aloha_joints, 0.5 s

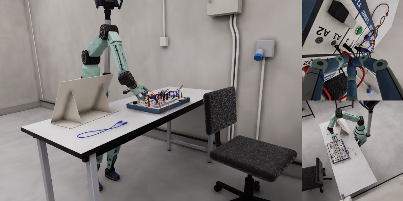R joints 14 50 94 55 70 -152, 463 74 856, -12 80 -58, -7 58 81, 5, tips 0 -17 146, 7 2 143, -7 2 142. Torso joints 278. Base. Camera 1478 -1069 1174, -62 75 -23, 77 63 -3
[0.237, 0.880, 1.641, 0.967, 1.213, -2.657, 0.04, 0.000, -0.017, 0.146, 0.007, 0.002, 0.143, -0.007, 0.002, 0.142, 0.278, 0.000, 0.000, 0.000]

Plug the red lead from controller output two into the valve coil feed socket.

[0.235, 0.901, 1.636, 0.973, 1.201, -2.668, 0.00, 0.000, -0.018, 0.146, 0.000, 0.002, 0.139, 0.002, 0.001, 0.138, 0.278, 0.000, 0.000, 0.000]
